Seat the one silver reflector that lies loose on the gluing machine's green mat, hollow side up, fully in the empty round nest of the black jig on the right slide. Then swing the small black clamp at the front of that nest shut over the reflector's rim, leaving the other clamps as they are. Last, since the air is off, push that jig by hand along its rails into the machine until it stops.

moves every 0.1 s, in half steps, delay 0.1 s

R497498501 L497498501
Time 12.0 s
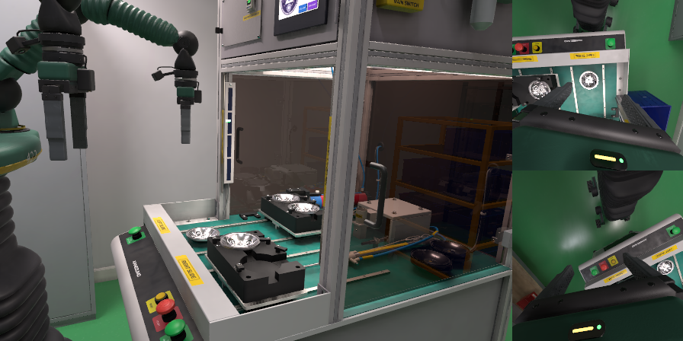C513 R418532415500600500485500599110e346431415 L450540523500600500484500599110e374450518

B501500506
B504498520
B507497538
B509496551
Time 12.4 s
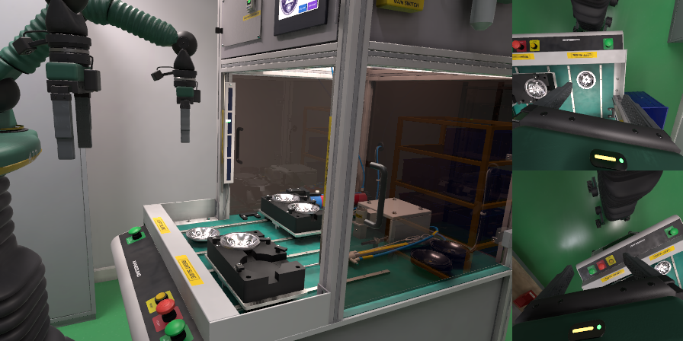C513 R420532419500600500480500598110e348431416 L448539528500600500480500598110e374450519

B510496556
R497496501 B509496553
L496496499 B507497542
B504498525
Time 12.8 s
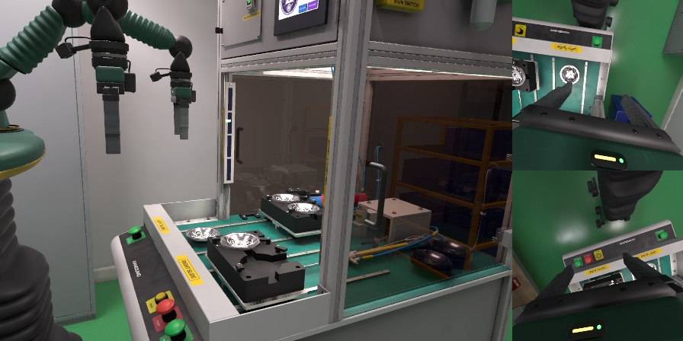C513 R431532435500600500465500594110e359431420 L441540548500600500465500594110e368451527

B504499513
B510496519
B519492535
B526489550
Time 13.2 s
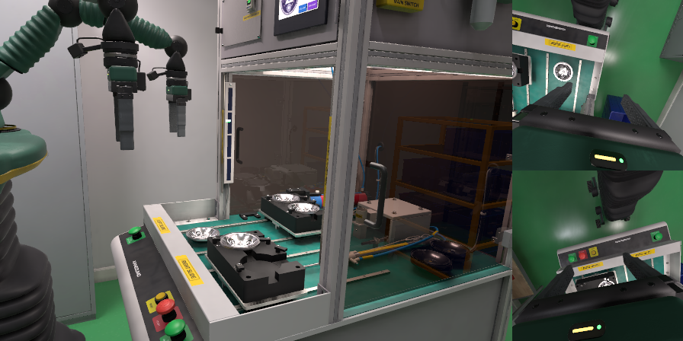C513 R434531442501600500459500591110e365431423 L437539555500600500459500591110e366450530

B530488556
B529488554
B524491545
B515494529
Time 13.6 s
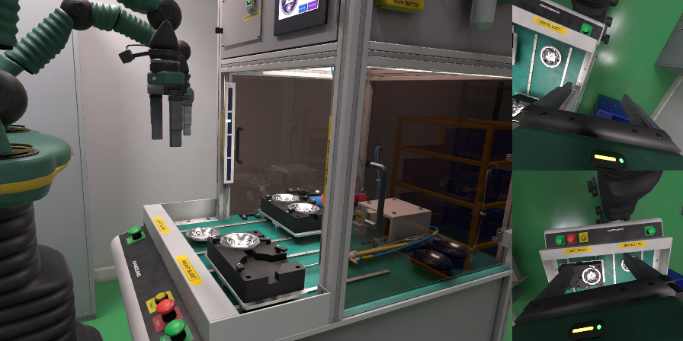C513 R452532462499600500445500583110e384431431 L436540574499600500445500583110e368451537

hold
hold
hold
hold
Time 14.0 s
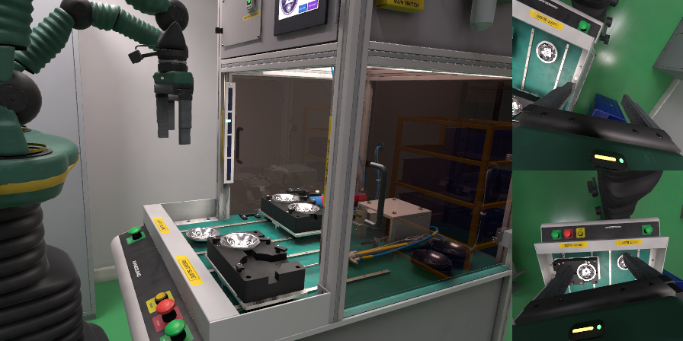C513 R452531465500600500442500582110e388431434 L433539577500600500442500581110e368450539

hold
hold
hold
hold
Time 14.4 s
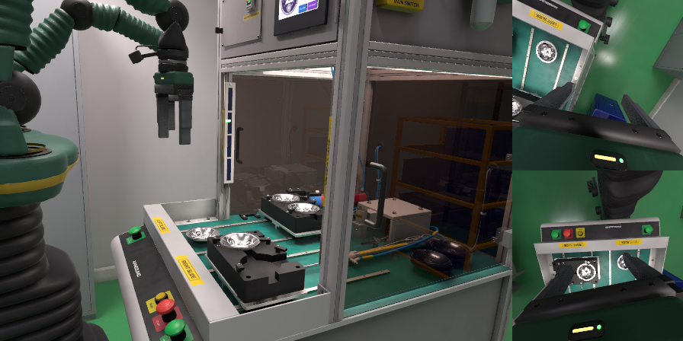C513 R453532466500600500442500582110e389431434 L434540577500600500442500581110e368451539

hold
hold
R501508509500504500500
R504522520500510500500
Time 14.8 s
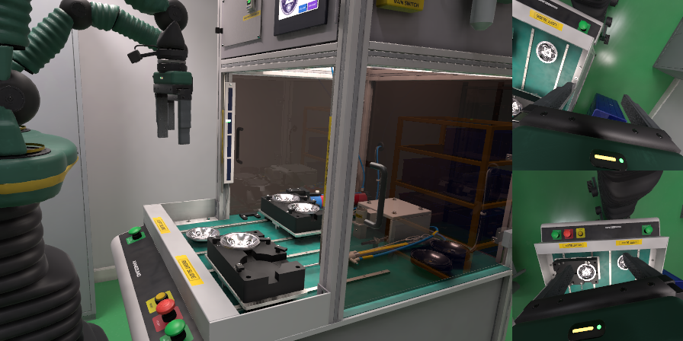C513 R453532465500600500442500582110e389431434 L433540577500600500442500581110e368450539

R507542536500518500500
R508560551500526500500
R513574563501530498500
R515582570501534498500
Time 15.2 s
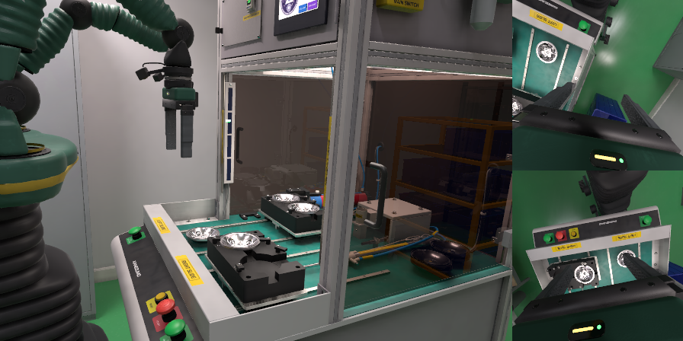C513 R455542474499600500455500589110e395432440 L433540577500600500442500581110e368450539

R514584572501536498500
R514584572501536498500
R515584570503536499500
R515584570503536499500
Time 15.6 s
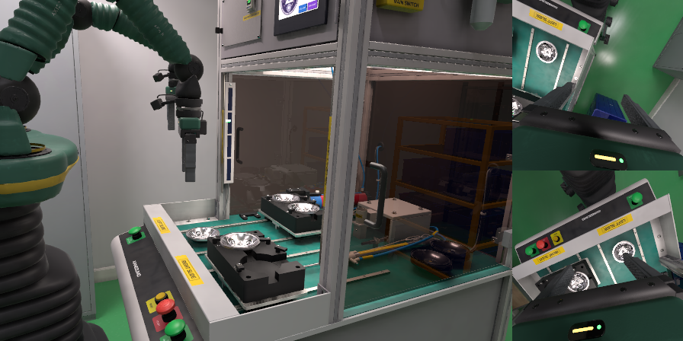C513 R458560489499600499479501598110e408439455 L434540577500600500442500581110e368450539

R515584570503534499500
R515586570501534498500
R515588568501536496500
R514588566503534497500
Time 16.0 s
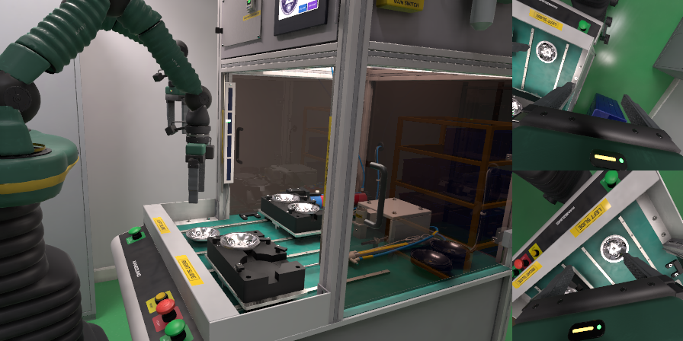C513 R462579504499600499504502600110e417452471 L433540577500600500442500581110e368450539

R513586557503522497500
R510580546
R507560530
R503536516
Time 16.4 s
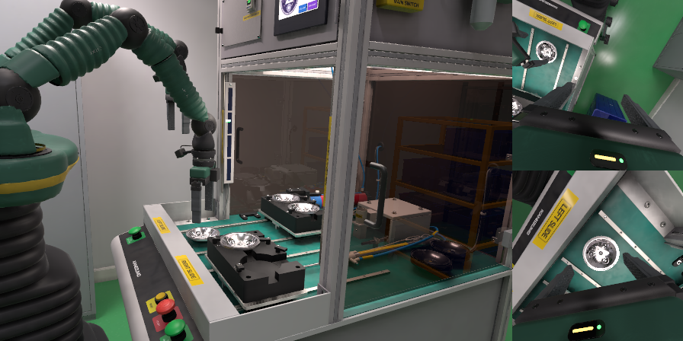C513 R464596515500600499517501598110e422468483 L433540577500600500442500581110e368450539

R500514506
R499504502
hold
hold
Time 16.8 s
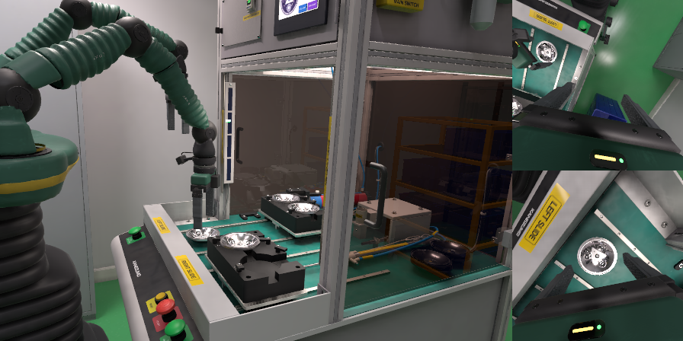C513 R465600516500600500517500599110e424472485 L433540577500600500442500581110e368450539

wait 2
R499496497
R497494497
R497494497
hold
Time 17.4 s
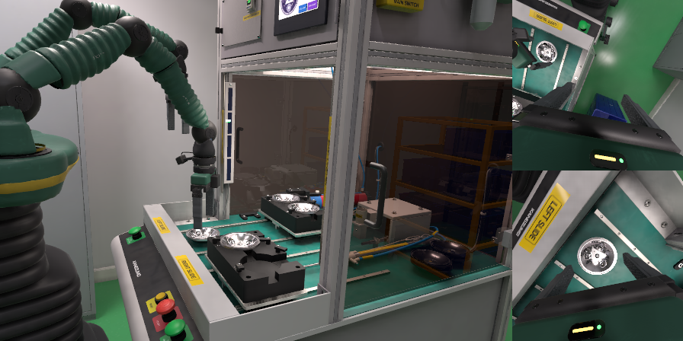C513 R464600516500600500517500599110e424472485 L433540577500600500442500581110e368450539

R499496497
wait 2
R497510497
R494522498
R496528499
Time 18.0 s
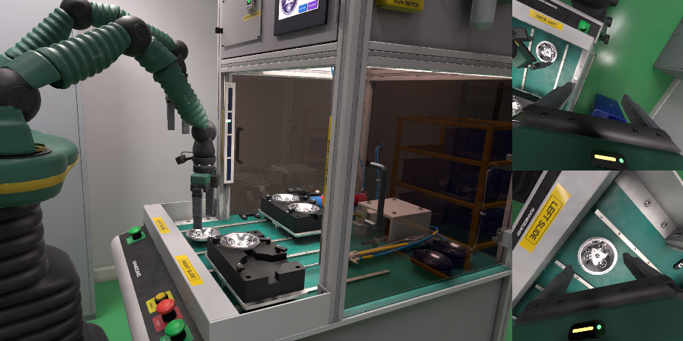C513 R464600516500600500517500599110e424472485 L433540577500600500442500581110e368450539

R496528499
R498524499
R497522497
R499518497
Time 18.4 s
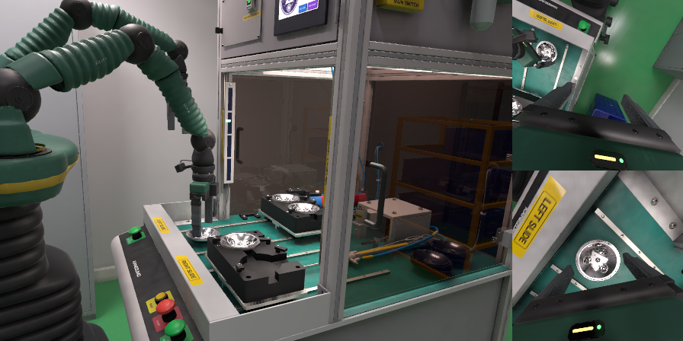C513 R464607516500600500517500599110e425477486 L433540577500600500442500581110e368450539

R499516497
hold
hold
hold
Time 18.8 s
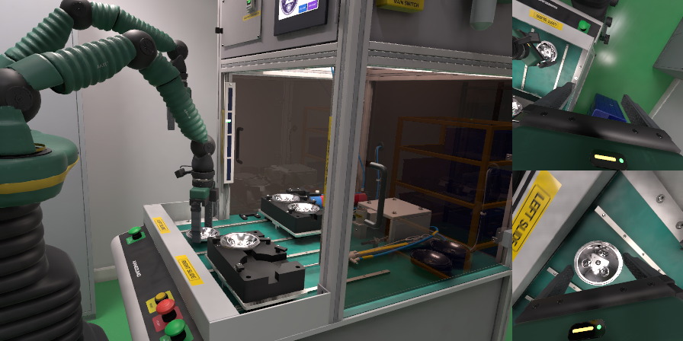C513 R464610516500600500517500599110e426479487 L433540577500600500442500581110e368450539

R499498497500500500495
hold
R498498499500500500495
hold
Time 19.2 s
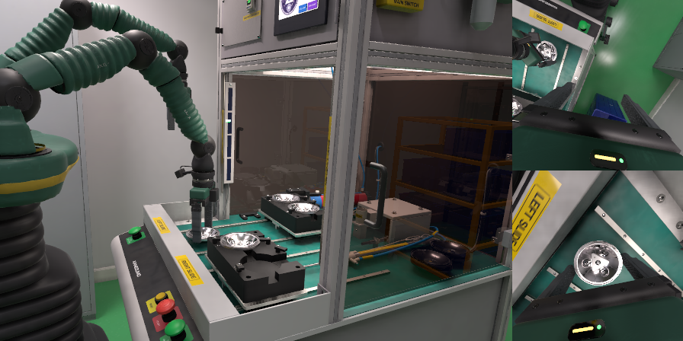C513 R464610516500600500517500599103e426479487 L433540577500600500442500581110e368450539

R498496499500500500495
hold
R499498497500500500495
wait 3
R499484497
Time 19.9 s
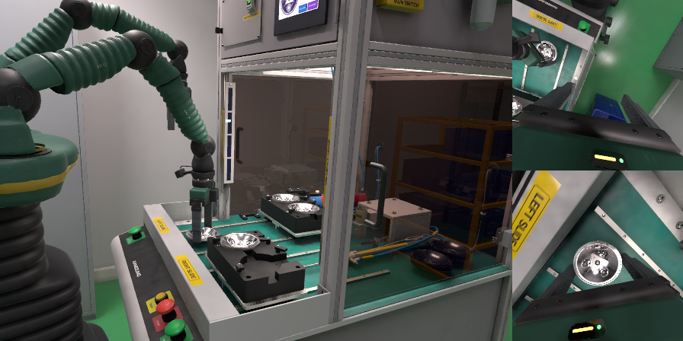C513 R464611516500600500517500599102e426479487 L433540577500600500442500581110e368450539

R499466497
R503438492
R505416485
R510398476
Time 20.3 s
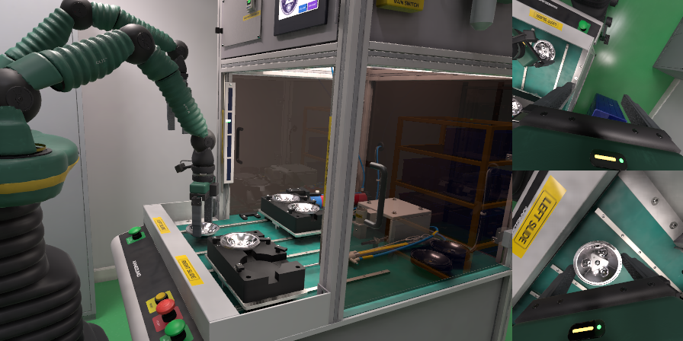C513 R464604516500600500517500599102e425474486 L434540577500600500442500581110e368450539

R513396466
R525410445
R538430424
R549456409
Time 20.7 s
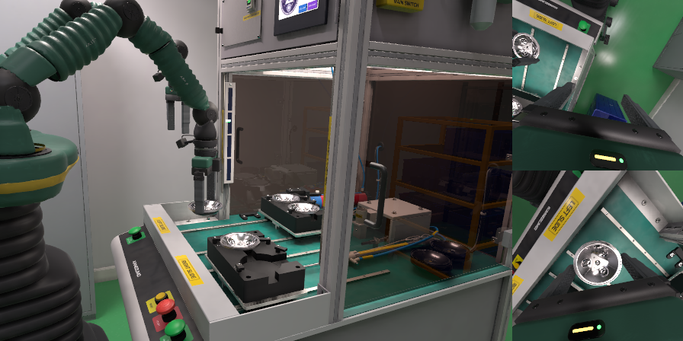C513 R467585509501600500517500599102e421460477 L433540577500600500442500581110e368450539

R554478402
R553492397
R552494399
R552496399
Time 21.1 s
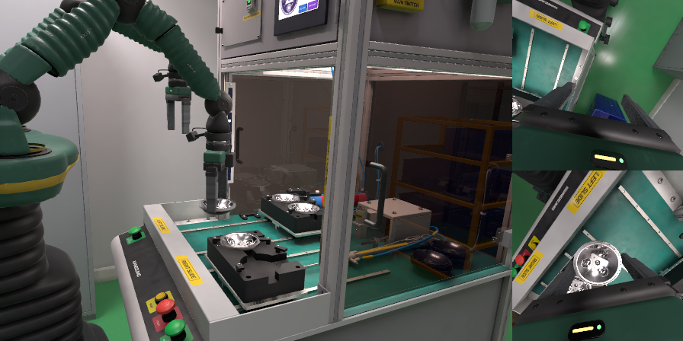C513 R478579489500600500517500599102e426456466 L433540577500600500442500581110e368450539

R552496399
R552498399
R552496399
R552498399
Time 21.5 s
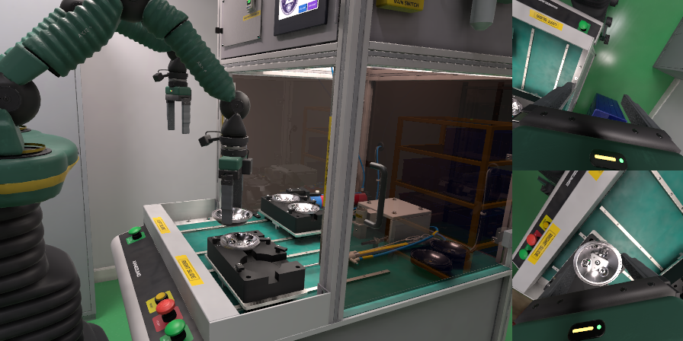C513 R489579469500600500517500599102e433457456 L433540577500600500442500581110e368450539

R552498401
R548500406
R542502417
R530512440
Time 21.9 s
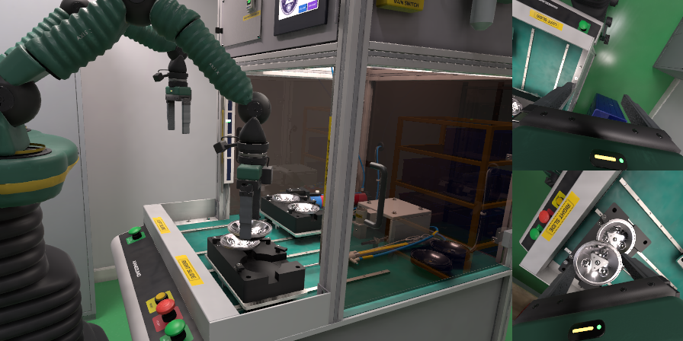C513 R500579448500600500517500599102e440460446 L434540577500600500442500581110e368450539

R516524465
R505528485
R501522496
R497512501
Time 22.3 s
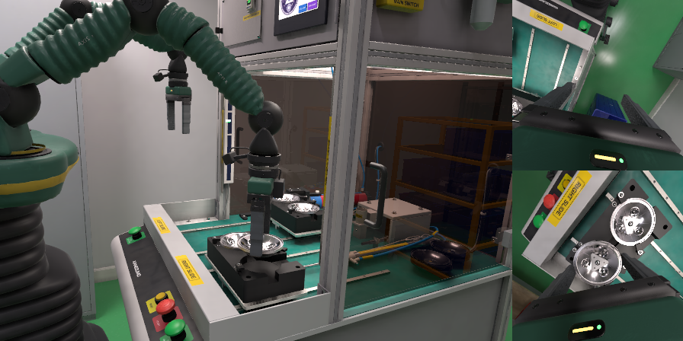C513 R505584439500600500517500599102e445465442 L434540577500600500442500581110e368450539

R497502501
hold
hold
hold
hold
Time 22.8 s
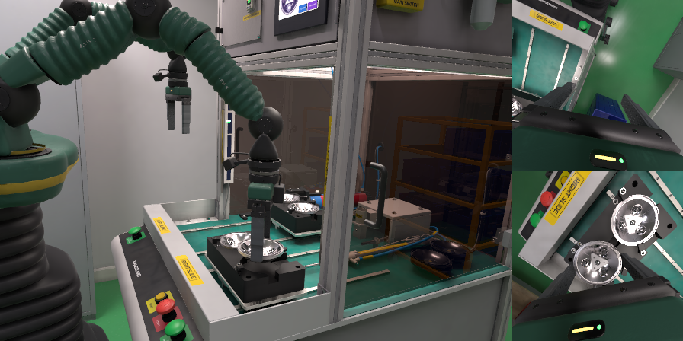C513 R506586439500600500517500599102e446466442 L434540577500600500442500581110e368450539

R496496501
R495496503
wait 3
R497504501502500501500
R499514502
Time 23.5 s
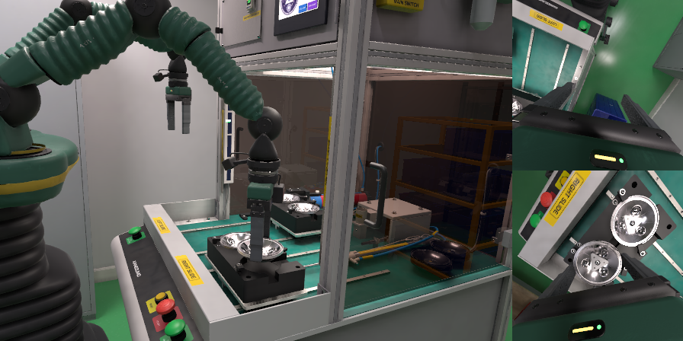C513 R505586439500600500517500599102e446466442 L434540577500600500442500581110e368450539

R499522502
R499524502
R497520501
R496514501
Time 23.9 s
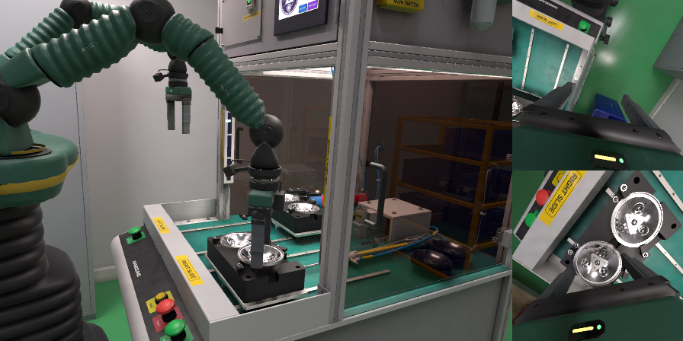C513 R506591440500600500517500599102e448469442 L434540577500600500442500581110e368450539

R496508499
R496506499
hold
hold
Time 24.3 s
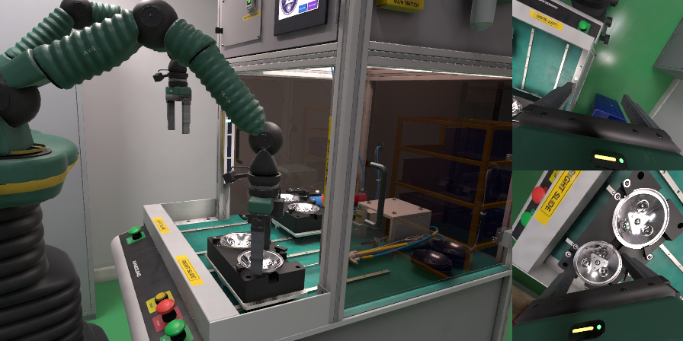C513 R506594439500600500517500599102e449471442 L434540577500600500442500581110e368450539

hold
R497500501500500500514
hold
hold
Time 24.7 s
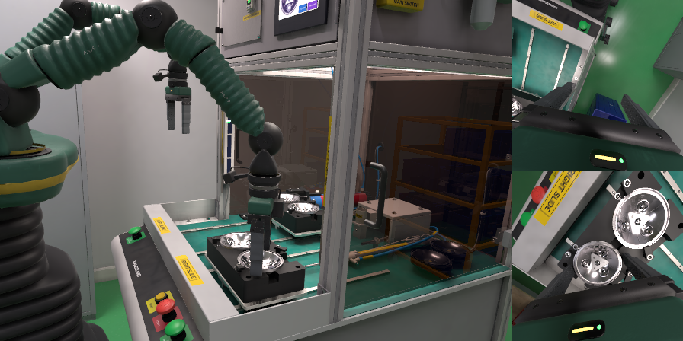C513 R506594440500600500517500599110e449471442 L434540577500600500442500581110e368450539

hold
R496490501
R496476501
R496466499500504500500
R493462496500508500500
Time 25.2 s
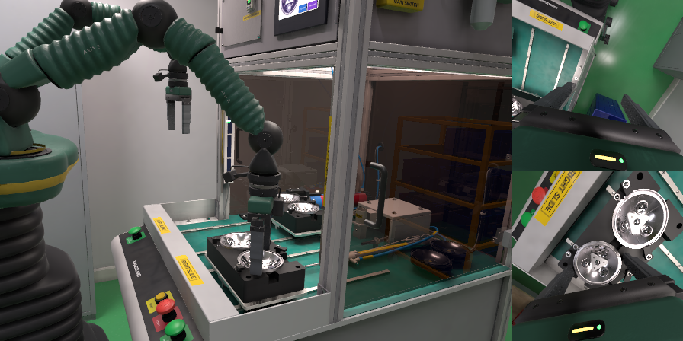C513 R506593440500600500517500599110e448470442 L434540577500600500442500581110e368450539

R488470492500516500460
R484482491500526500460
R483492488500534500460
R483494488500538500460
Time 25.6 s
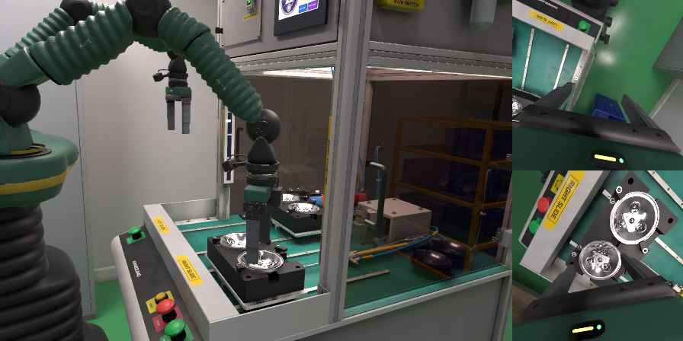C513 R504587438500600500528500596093e446466442 L434540577500600500442500581110e368450539

R482496485500538500460
R482496485500538500462
R480496483499538502500
R482496485500538500500
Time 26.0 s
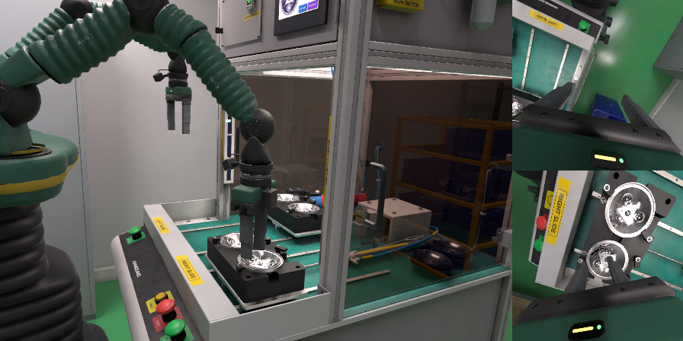C513 R501587435500600501554499584036e444464443 L434540577500600500442500581110e368450539

R482498485500538500500
R482496485498536499500
R480496485500536500500
R482496485500538500500
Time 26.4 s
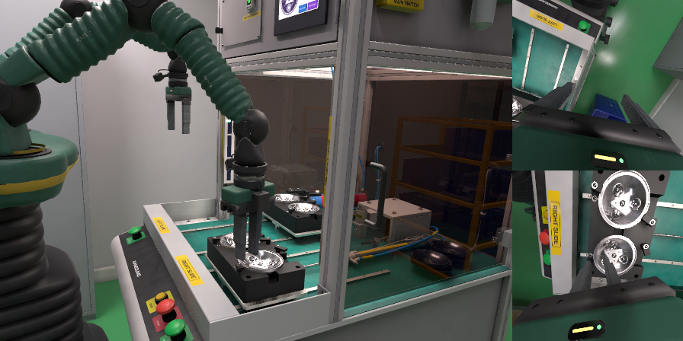C513 R498587432500600500574500567026e443463444 L434540577500600500442500581110e368450539

R483498488500534500500
R486500491500528500500
R489506494500520500500
R492512497500514500500
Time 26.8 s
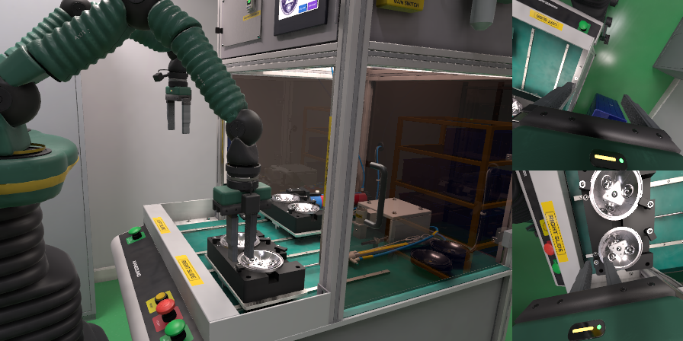C513 R495587429500600501588500547026e442462444 L434540577500600500442500581110e368450539

R494514498500510500500
R496514499500508500500
R498510499500506500500
hold
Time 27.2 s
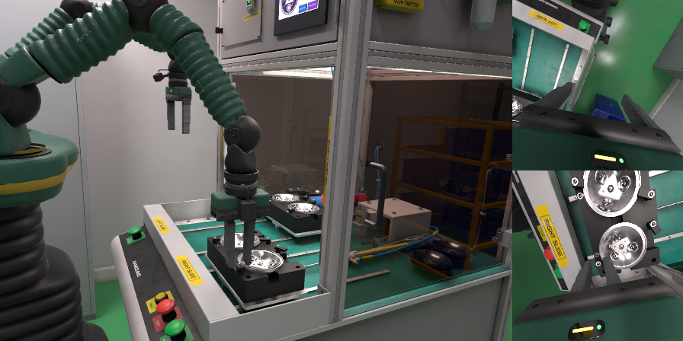C513 R494591429500600501592500539026e444464444 L434540577500600500442500581110e368450539

hold
hold
R497496501498500499486
hold
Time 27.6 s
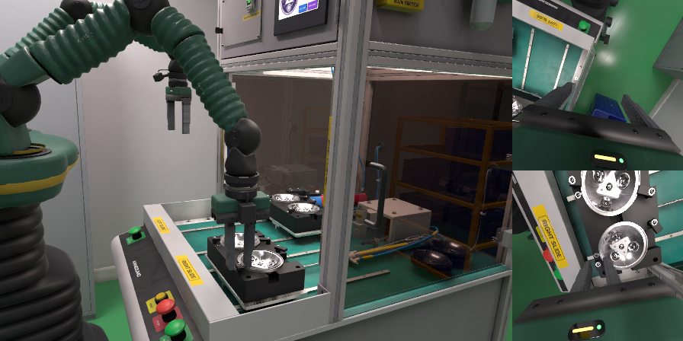C513 R494592429500600501593500538026e444465444 L434540577500600500442500581110e368450539

R497496501500500500500
hold
hold
hold
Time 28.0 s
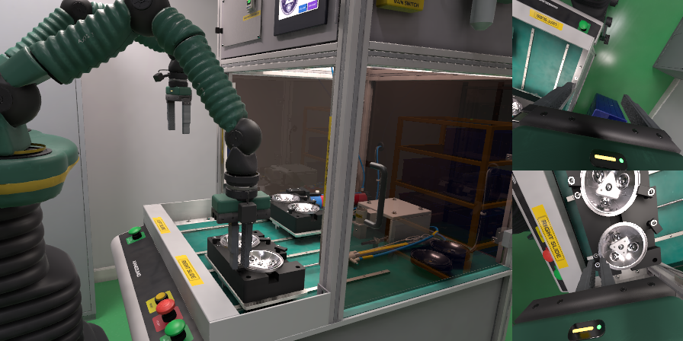C513 R494592429500600500593500538013e444465445 L434540577500600500442500581110e368450539

R496496499500484500500
R496496499500462500500
R496496499500436500500
R496496499500414500500
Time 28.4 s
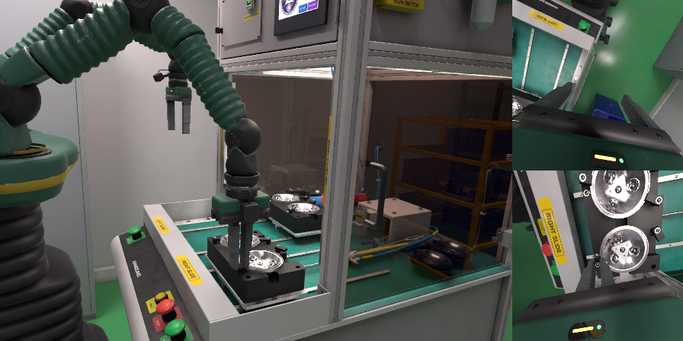C513 R494592429500600500584500554013e444464443 L434540577500600500442500581110e368450539

R496496501500400500500
R496496501500396500500
R496496501500394500500
R496496501502394501500
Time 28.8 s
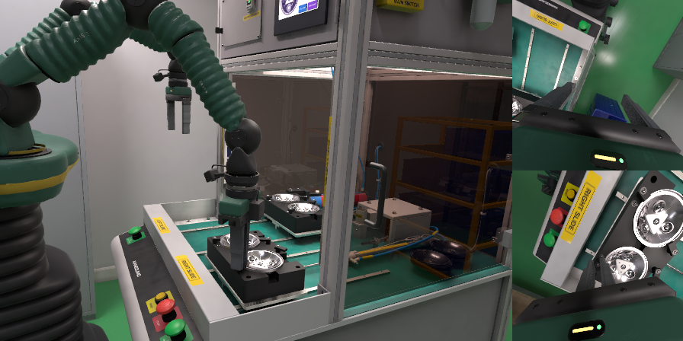C513 R494592429500600500528500596013e444463438 L434540577500600500442500581110e368450539

R496496501502396501500
R496496501500404500500
R497496501501418498500
R497496501500434500500
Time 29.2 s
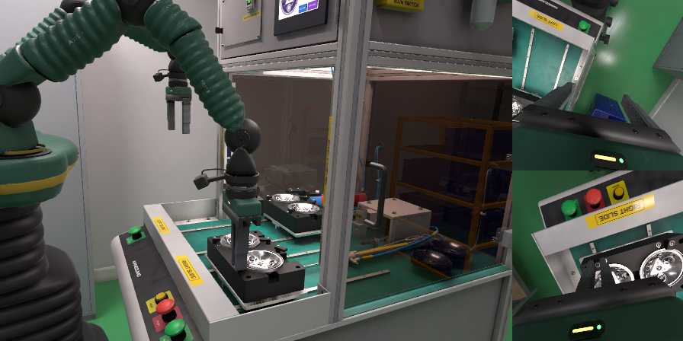C513 R494592429500600500458500591013e444462431 L434540577500600500442500581110e368450539

R497496501500454500500
R497496501500468500500
hold
R497496501502494501500
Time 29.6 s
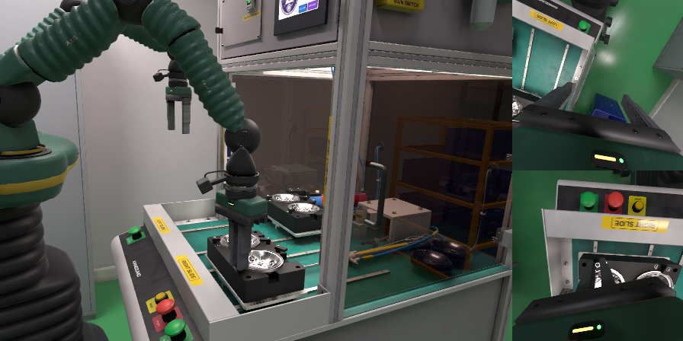C513 R494592429500600500432500573013e444462427 L434540577500600500442500581110e368450539

hold
hold
R496496501500500500511
hold
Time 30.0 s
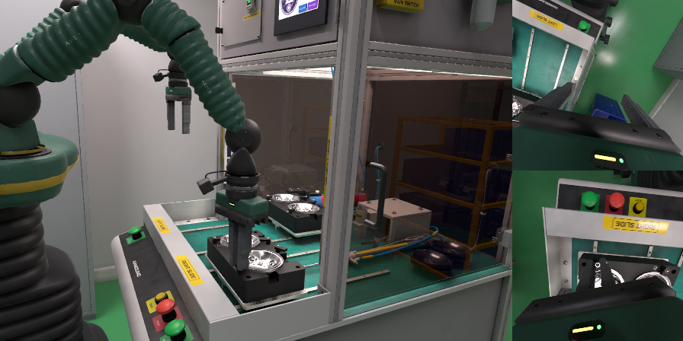C513 R494592429499600500431499573013e444463427 L434540577500600500442500581110e368450539

hold
hold
hold
R495488496
R489482494501502498500
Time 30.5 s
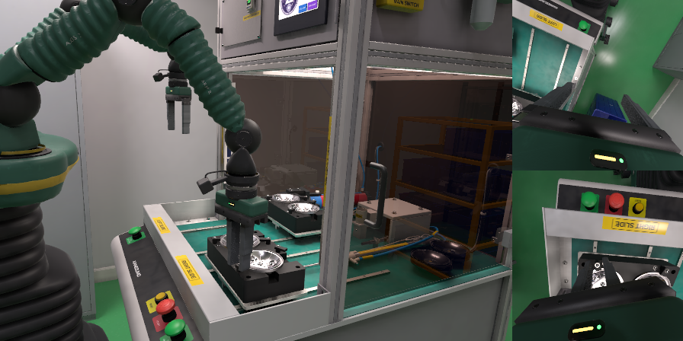C513 R494591429499600500431499572024e444463427 L434540577500600500442500581110e368450539

R482480498502504494500
R475484506506508489500
R469492517509516484500
R464502526513522479500
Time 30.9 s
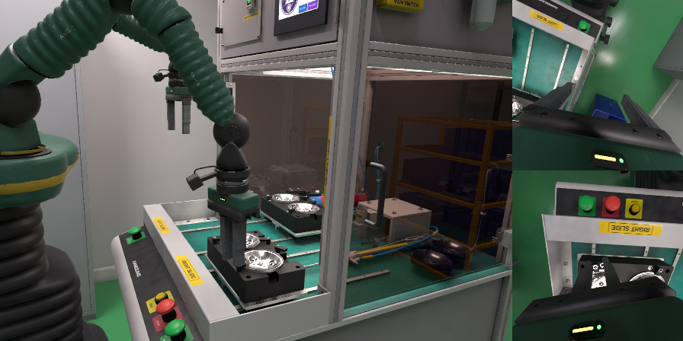C513 R490589429505600503434501575024e441458425 L434540577500600500442500581110e368450539

R465508530514522477500
R467512531514522477500
R470520532516522478500
R476528534515520480500
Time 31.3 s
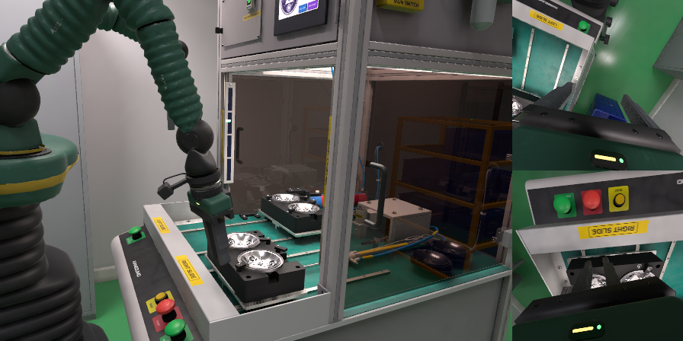C513 R484591435522597510448503585024e437454422 L434540577500600500442500581110e368450539

R484528530513516485500
R491524527510512489500
R499514521507506492500
R508506515
